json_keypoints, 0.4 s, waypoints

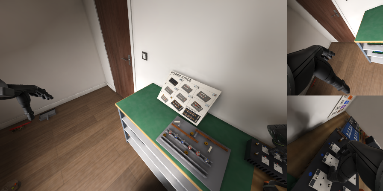R 216 -775 49, 0 0 -100, -81 -59 0, 15, tips 14 20 91, 14 57 91, 6 38 53, -8 34 48, -18 34 43. L 425 330 404, 0 0 -100, -100 0 0, 81, tips 13 10 103, 18 -89 104, 3 -90 105, -11 -90 102, -24 -88 86. Base. Camera 136 -12 662, 75 -10 -65, -13 -99 0
{"right": {"points": [216.5, -774.5, 169.1, 230.5, -764.8, 49.1, 202.5, -785.1, 49.2], "thumb": [14.0, 20.4, 90.7], "index": [14.2, 57.4, 91.4], "middle": [5.5, 37.7, 52.5], "ring": [-8.2, 34.5, 47.6], "little": [-17.7, 33.5, 43.0]}, "left": {"points": [425.1, 330.0, 523.5, 374.5, 330.1, 403.6, 475.1, 330.1, 403.4], "thumb": [12.6, 10.4, 103.3], "index": [17.7, -89.0, 104.3], "middle": [3.3, -89.5, 105.3], "ring": [-10.5, -90.1, 102.1], "little": [-23.7, -87.9, 85.7]}, "base": [0.0, 0.0, 0.000]}

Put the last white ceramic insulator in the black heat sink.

{"right": {"points": [216.7, -774.1, 167.2, 224.7, -768.7, 47.2, 208.5, -780.4, 47.2], "thumb": [14.0, 26.2, 88.4], "index": [15.2, 50.6, 88.9], "middle": [5.5, 37.7, 52.4], "ring": [-8.4, 34.1, 48.3], "little": [-17.4, 33.6, 42.8]}, "left": {"points": [425.0, 329.9, 523.6, 374.3, 330.0, 403.7, 474.9, 330.0, 403.5]}}
